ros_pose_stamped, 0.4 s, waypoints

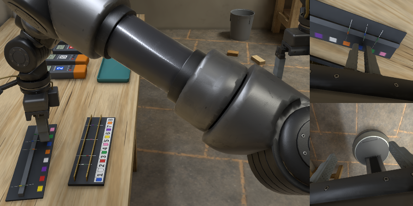R 455 44 1004, 0 0 -100, 0 -100 0, 110. L 476 643 893, 0 0 -100, 100 8 0, 14. Camera -256 476 1397, 85 -11 -51, -12 -99 0
right_pose: {position: {x: 0.4549, y: 0.0444, z: 1.0039}, orientation: {x: 1.000, y: -0.001, z: 0.000, w: 0.000}}
right_gripper: {position: 0.1100}
left_pose: {position: {x: 0.4758, y: 0.6432, z: 0.8933}, orientation: {x: 0.679, y: 0.734, z: -0.002, w: 0.001}}
left_gripper: {position: 0.0140}

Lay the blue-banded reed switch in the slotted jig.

right_pose: {position: {x: 0.4550, y: 0.0446, z: 1.0039}, orientation: {x: 1.000, y: -0.001, z: 0.000, w: 0.000}}
left_pose: {position: {x: 0.4763, y: 0.6428, z: 0.8837}, orientation: {x: 0.679, y: 0.734, z: -0.002, w: 0.001}}
